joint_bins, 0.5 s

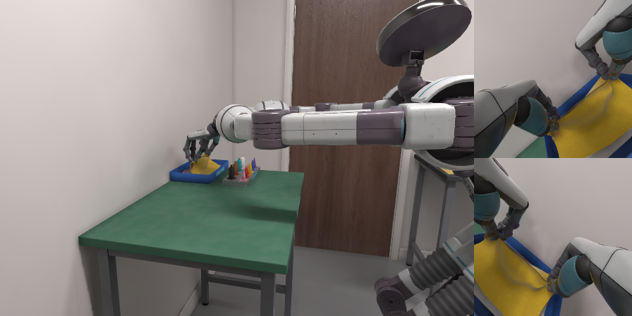R joints 114 54 -83 75 71 -39 16, 979 -417 103, 26 1 -97, 95 18 26, 0, tips 19 45 154, 27 58 153, 6 61 155. L joints 118 -1 -90 59 -140 60 -117, 977 -236 101, 27 0 -96, -95 17 -27, 0, tips 22 -50 154, 32 -66 156, 6 -63 154. Torso joints 372. Base. Camera 428 1098 413, 24 -95 -21, -97 -25 0

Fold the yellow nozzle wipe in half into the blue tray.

120 125 130 122 116 148 133 0 128 128 128 128 128 128 128 128 128 124 125 122 121 110 117 138 1 128 128 128 128 128 128 128 128 128 128 128 128 128
